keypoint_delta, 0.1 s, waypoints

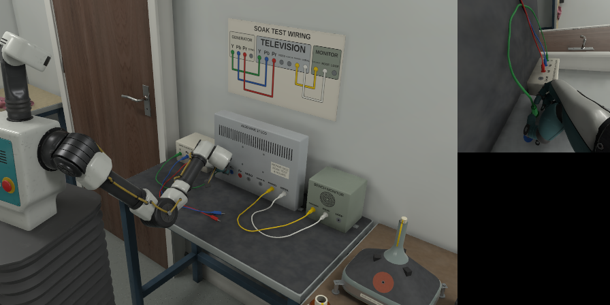R -28 866 1579, 45 68 57, -77 -1 63, 13, tips 18 27 106, 18 66 107, 6 44 67, -10 42 59, -22 41 53. Base. Camera 1703, 0 44 90, 100 0 0

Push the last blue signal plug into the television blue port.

R498495498496500502503501497t500501500i500499501m500499505r500498506l501498505 B500500500
